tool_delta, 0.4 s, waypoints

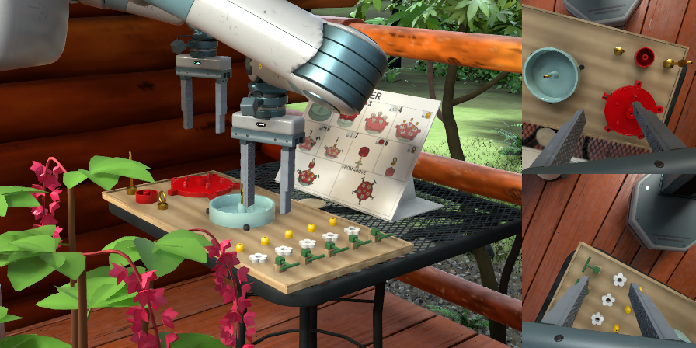R 13 421 1310, -1 100 0, -85 0 53, 68. L -135 366 1740, -1 100 -1, -87 0 50, 81. Camera 1292, 0 27 96, 100 0 0

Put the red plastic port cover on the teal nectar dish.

R478530580500499503482 L444544587500499500478
